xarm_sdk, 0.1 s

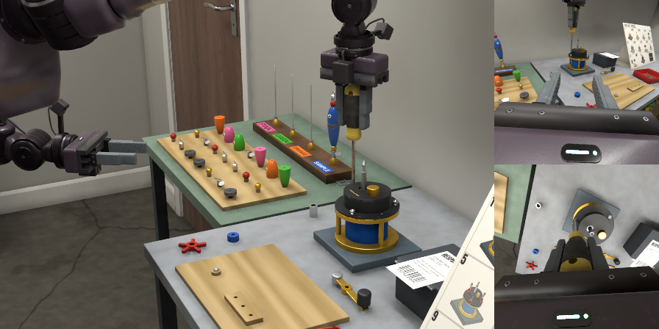R 517 -415 232, 0 0 -100, 5 -100 0, 33. L 295 -76 162, 50 -87 1, -87 -50 0, 49. Base. Camera -629 -1207 693, 69 63 -36, 67 -75 -4
right.set_servo_cartesian([516.9, -414.6, 231.7, 179.8, -0.1, 2.8])
right.set_gripper_position(252)
left.set_servo_cartesian([295.4, -76.3, 161.9, -42.0, -89.6, 162.1])
left.set_gripper_position(380)
base.move(0.0, 0.0, 0.0)

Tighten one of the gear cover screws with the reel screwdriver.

right.set_servo_cartesian([516.5, -413.9, 226.8, 180.1, -0.2, -26.4])
right.set_gripper_position(0)
left.set_servo_cartesian([295.9, -76.6, 161.9, -39.1, -89.6, 159.1])
base.move(0.1, -0.1, 0.0)
